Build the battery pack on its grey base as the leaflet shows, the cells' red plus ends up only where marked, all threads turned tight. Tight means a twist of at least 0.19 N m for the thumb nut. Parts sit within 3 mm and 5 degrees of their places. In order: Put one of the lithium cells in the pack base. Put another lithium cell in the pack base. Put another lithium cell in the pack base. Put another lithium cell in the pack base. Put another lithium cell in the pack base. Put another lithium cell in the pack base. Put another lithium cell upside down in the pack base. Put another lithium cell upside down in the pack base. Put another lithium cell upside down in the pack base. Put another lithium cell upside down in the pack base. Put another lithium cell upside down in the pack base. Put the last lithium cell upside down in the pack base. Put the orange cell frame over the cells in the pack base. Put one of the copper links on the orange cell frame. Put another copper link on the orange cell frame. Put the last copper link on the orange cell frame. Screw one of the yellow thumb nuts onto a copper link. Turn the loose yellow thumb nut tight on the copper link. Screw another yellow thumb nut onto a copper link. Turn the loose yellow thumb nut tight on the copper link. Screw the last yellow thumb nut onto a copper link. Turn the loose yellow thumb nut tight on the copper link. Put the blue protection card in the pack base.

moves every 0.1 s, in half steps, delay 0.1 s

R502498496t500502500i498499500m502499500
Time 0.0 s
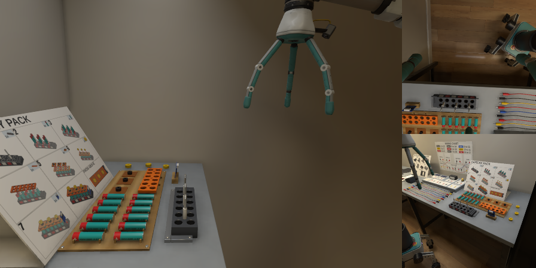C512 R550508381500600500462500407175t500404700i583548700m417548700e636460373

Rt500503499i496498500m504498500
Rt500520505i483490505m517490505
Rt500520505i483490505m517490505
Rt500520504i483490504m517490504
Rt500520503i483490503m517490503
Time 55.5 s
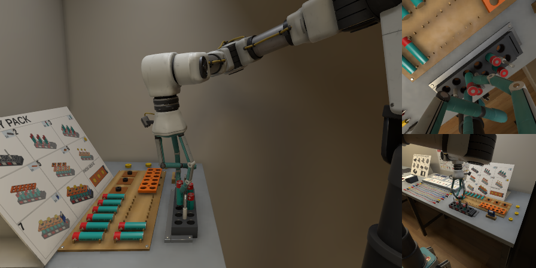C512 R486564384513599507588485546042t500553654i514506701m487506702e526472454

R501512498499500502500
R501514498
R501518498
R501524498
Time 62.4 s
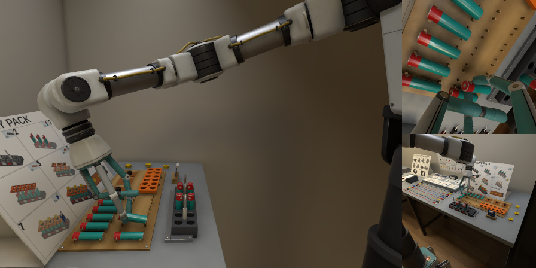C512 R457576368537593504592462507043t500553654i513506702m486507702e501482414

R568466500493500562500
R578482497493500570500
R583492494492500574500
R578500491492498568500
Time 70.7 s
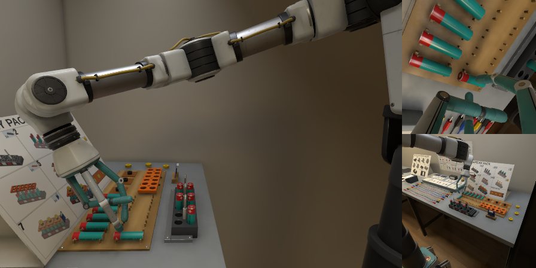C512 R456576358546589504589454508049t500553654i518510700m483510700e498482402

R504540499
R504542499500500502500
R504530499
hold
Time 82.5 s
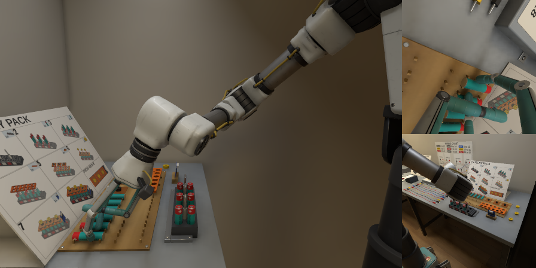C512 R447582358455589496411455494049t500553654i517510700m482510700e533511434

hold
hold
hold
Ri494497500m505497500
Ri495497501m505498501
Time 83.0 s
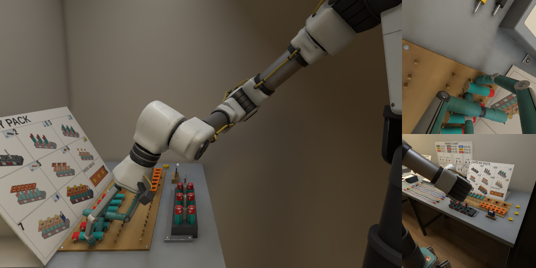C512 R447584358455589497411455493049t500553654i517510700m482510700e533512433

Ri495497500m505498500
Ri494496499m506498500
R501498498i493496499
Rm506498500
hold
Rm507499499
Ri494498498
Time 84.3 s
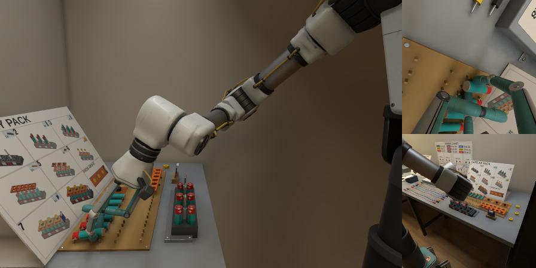C512 R447580358455589497411455492043t500553654i513506702m486507702e533511433

R525440517545410497500
R531452519555388497500
R534462520559374496500
R534466522561368495500
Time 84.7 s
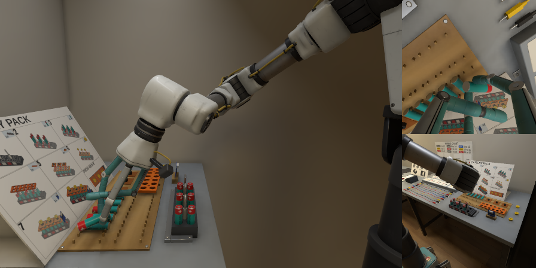C512 R451571360457590497426463443043t500553654i513506701m486507702e529501440

R535468524559366496500e480414542
R535470524559366496500
R535476526557364496500
R538484528554364495500
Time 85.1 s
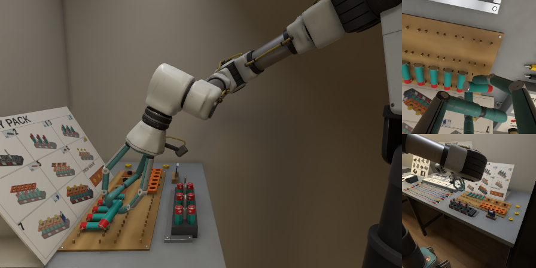C512 R456567364462592497485491401043t500553654i513506701m486507702e525489446

R538492530554362495500
R538500530552362495500
R538506528550360494500
R536512530548362494500e504450524
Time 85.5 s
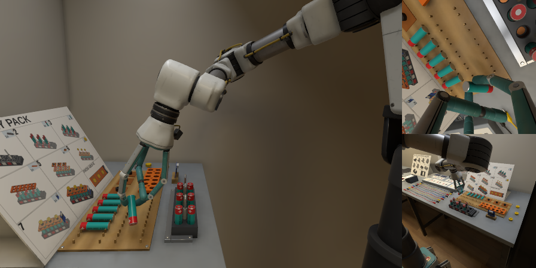C512 R462566369466594497556518419043t500553654i513506701m486507702e525479451

R536514528546362495500e503450522
R536518528542368496500
R536522522532396496500
R536526514522430497500
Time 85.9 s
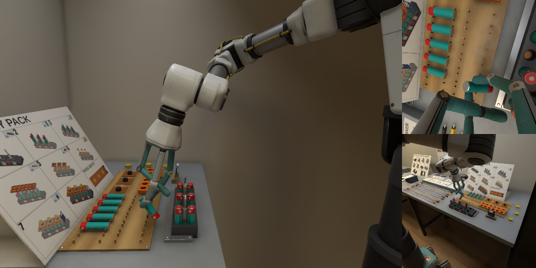C512 R468569374471596498595528484043t500553654i513506701m486507702e525472454

R527520508
R517510502
hold
R503498497500498500500
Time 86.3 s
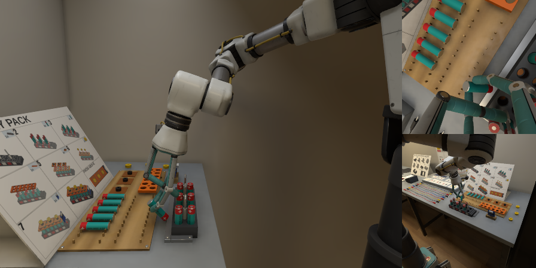C512 R472572375473596498596528507043t500553654i513506701m486507702e526471455

hold
hold
hold
R511496501
R519492501501500498500
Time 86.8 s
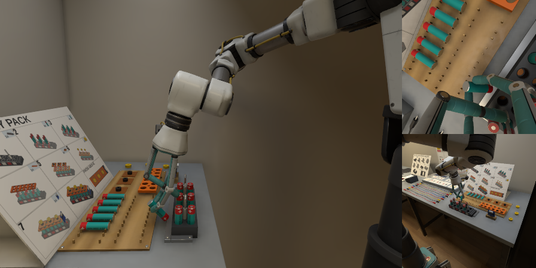C512 R472572375473596498596527508043t500553654i513506701m486507702e526471455

R521488503502500483500
R517484502504500468500
R512482499505500453500
R508482498505500447500
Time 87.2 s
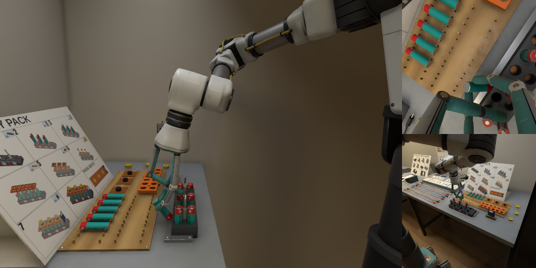C512 R475571376479598498597521508043t500553654i513506701m486507702e526469455

R511484495505500445500
R512486497505500445500
R514492497504500443500
R514490497503500448500
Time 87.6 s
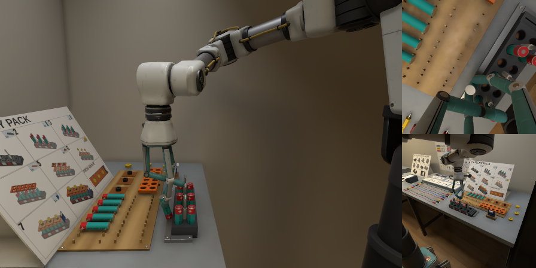C512 R478570377507600501599493508043t500553654i513505701m486507702e518465449

R509472496502500460500
R507450496503504479500e481478482
R510438498505522495500e503466512
R519440501510544506500
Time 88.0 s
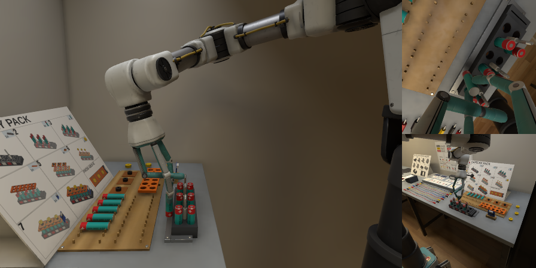C512 R480566376531595502595469507043t500553654i513505701m486507702e512464442

R526458504514570513500
R532474506516588517500
R534488506517600518500
R536494505515604517500
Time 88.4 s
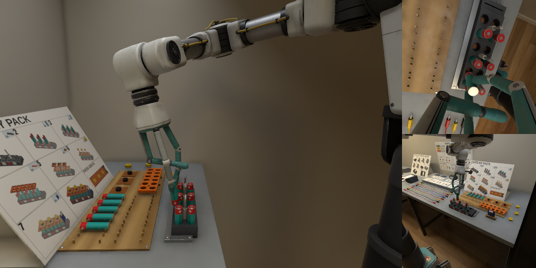C512 R483559377526597499594475476043t500553654i513505701m486507702e515459447

R536496503512608516500e554502552
R536498503510608514500e553502549
R538498505505610513500e557502548
R538498505503610512500
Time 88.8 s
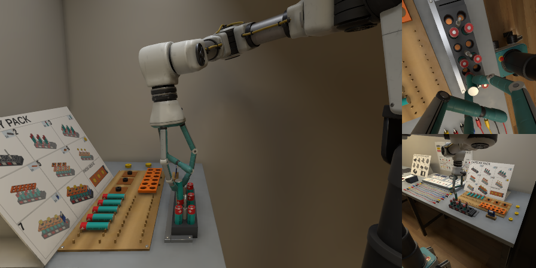C512 R487559378515599495567486427043t500553654i513505701m486507702e523460455

R538498505499610511500
R536498505496610509500
R536500505494610508500
R534504504491604506500
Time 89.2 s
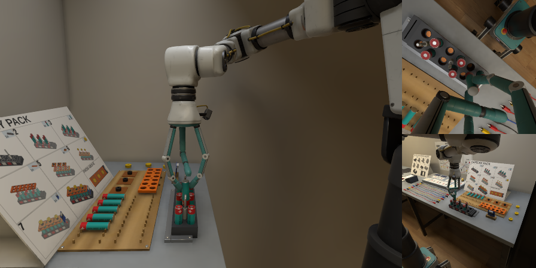C512 R492559378504599490516489402043t500553654i513505701m486508702e533461462

R528516503491578504500
R519528501494550501500
R510526500
R506518499
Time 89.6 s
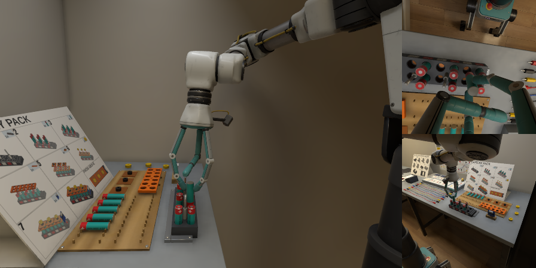C512 R496560379496599486472485405043t500553654i513505701m486508702e541464467

R503508497
hold
hold
hold
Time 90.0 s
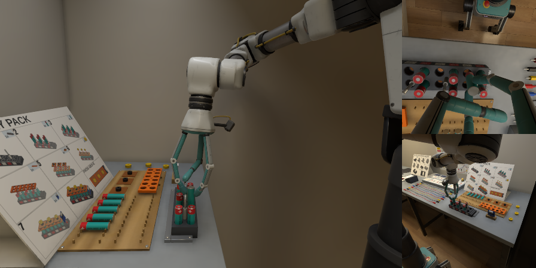C512 R497564379495599485466485407043t500553654i513505701m486507702e541465466

R504502499503500505500
R504506499506500509500
R506508499
R503510497
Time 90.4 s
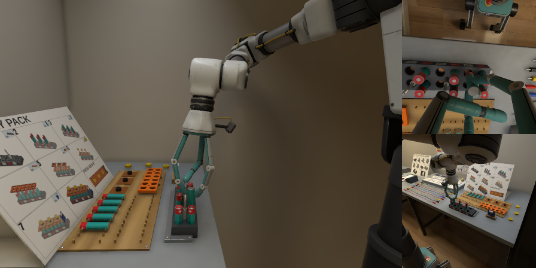C512 R497565379493599487466485407043t500553654i513505701m486507702e541465466

R503512497502500501500
R501514498
R501518498e498500499
R501524498
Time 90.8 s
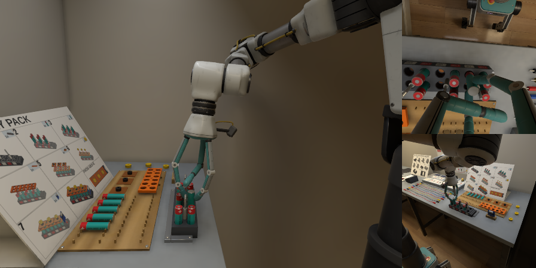C512 R497567379492599488466486407043t500553654i513505701m486508702e540467466

R502528500
R502528500
R504520499
hold
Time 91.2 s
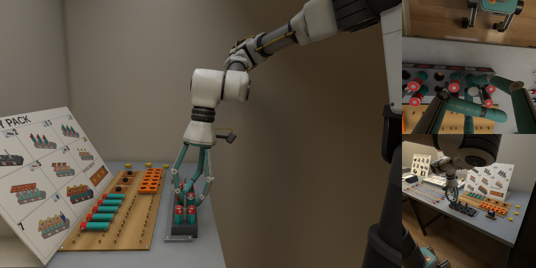C512 R497571379492599489466486407043t500553654i513505701m486508702e539468465

hold
hold
R501498498
hold
hold
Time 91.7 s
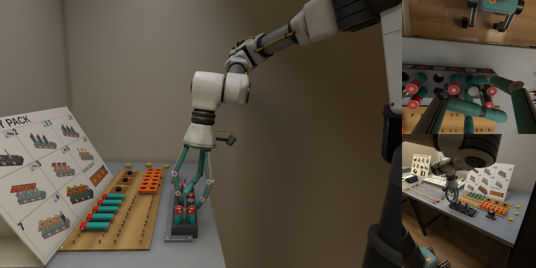C512 R497572379492599489466486407043t500553654i513505701m486508702e539469465

Ri505503500m497502500
Rm495503500
Ri505503499m494503500
Rm498501499
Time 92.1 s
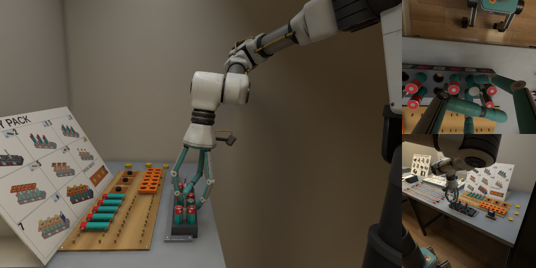C512 R497572379492599489466486407047t500553654i517507701m484509702e539469465

Ri500501499m501500498
hold
Ri499501499
Rm500500499
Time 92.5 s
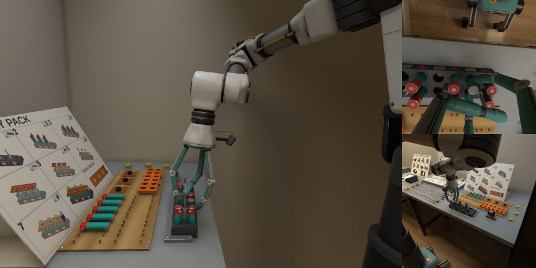C512 R497572379492599489466486407049t500553654i518509700m483510701e539469465

hold
hold
hold
R503476497
R501450498
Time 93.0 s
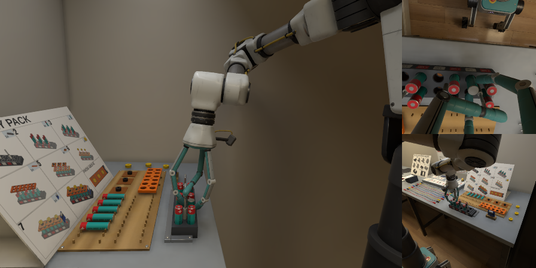C512 R497572379492599489466486407049t500553654i518510699m483510700e539469465

R497416497500502502500
R486400493500508502500
R453422485500528506500
R420460475497552511500e467496482
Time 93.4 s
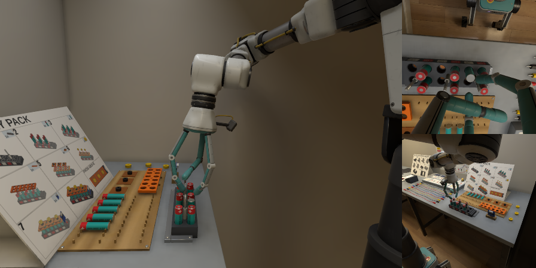C512 R496562379491599489465486407049t500553654i518510699m483510700e540465466

R391496467494570516500
R375510463490578519500
R375516463488580519500
R375518463485578522500
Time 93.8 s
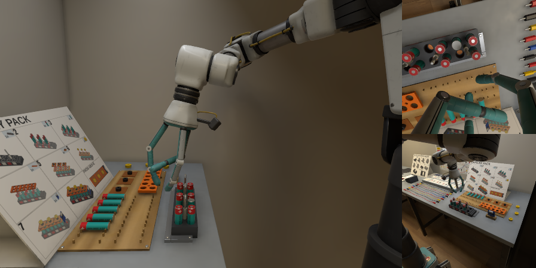C512 R478559375479597491435479426049t500553654i518510699m483510700e533466462

R375522463483578523500
R378528464479578524500e460552448
R393550467475576525500
R413572474475572523500
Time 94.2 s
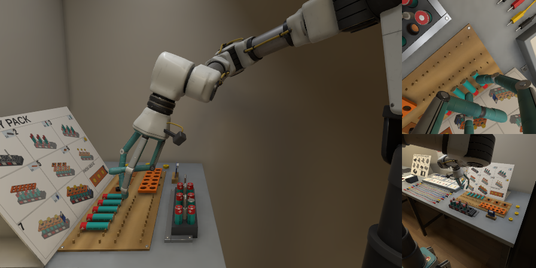C512 R457563370465594494414466462049t500553654i518510699m483510700e525474453

R444578481480554519500
R468568489486534512500
R488546495
R498524499
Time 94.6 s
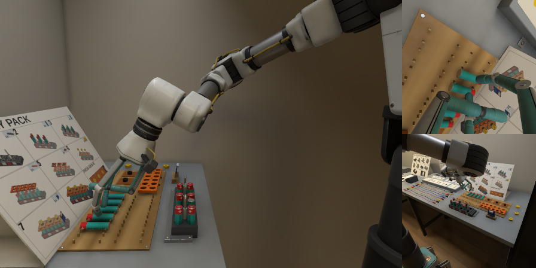C512 R446574367456590496411456491049t500553654i518510699m483510700e523485446

hold
R501502498500500502500
hold
hold
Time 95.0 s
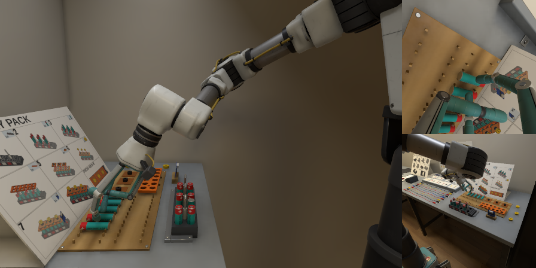C512 R446576367455589496411455493049t500553654i518510699m483510700e523487445

hold
R503512497
R505528497
R505540497e502512493
R503542497
